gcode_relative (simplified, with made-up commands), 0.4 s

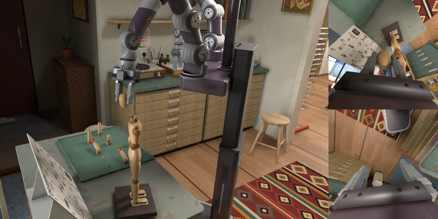R 306 -277 359, 0 0 -100, 0 100 0, 94. L 220 558 420, 1 20 -98, -100 0 -1, 39. Base. Camera -294 1412 799, 35 -86 -39, -92 -39 4

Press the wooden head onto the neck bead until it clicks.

T1 G91 G1 X-0.4 Y0.2 Z0.1
T2 G91 G1 X-62.6 Y49.5 Z25.5 A-0.3 B-0.2 C4.6 S28.7
